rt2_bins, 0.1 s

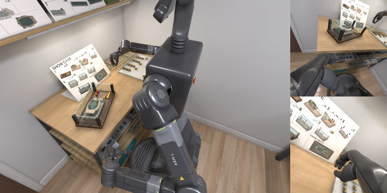R 546 -331 145, 9 -1 -100, 98 -15 9, 7, tips 15 36 125, 24 57 125, 6 58 125, -10 40 66, -21 39 59. L 153 258 55, -21 -72 -66, -97 9 21, 96, tips 15 12 123, 21 -106 124, 4 -106 125, -13 -107 122, -28 -104 102. Base. Camera -107 543 804, 28 -66 -70, -92 -40 1

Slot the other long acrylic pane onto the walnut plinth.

0 128 110 128 128 127 129 236 128 128 128 128 128 128 128 128 128 128 128 128 128 128 128 128 128 128 128 128 128 0 128 128 128 128 128 128 128 128 128 128 128 128 128 128 128 128 128 128
